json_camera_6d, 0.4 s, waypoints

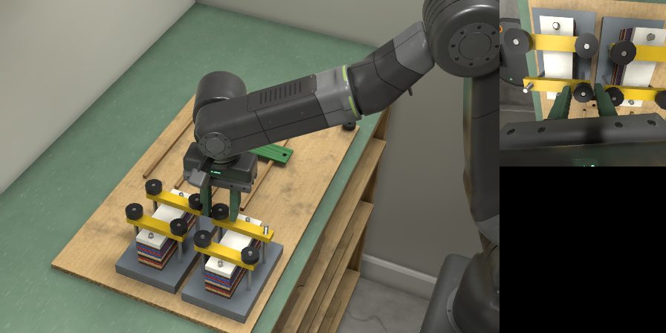R -49 73 1241, -3 75 66, -96 -19 18, 36. Base. Camera 1008, 3 -75 -66
{"arm": {"position": [-0.049, 0.073, 1.241], "rotation": [-0.262, 0.636, -0.725, -0.965, -0.192, 0.180], "gripper": 0.036}, "base": [0.000, 0.000, 0.000]}

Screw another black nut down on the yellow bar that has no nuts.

{"arm": {"position": [-0.049, 0.073, 1.241], "rotation": [0.661, 0.512, -0.549, -0.750, 0.427, -0.505], "gripper": 0.036}, "base": [0.000, 0.000, 0.000]}
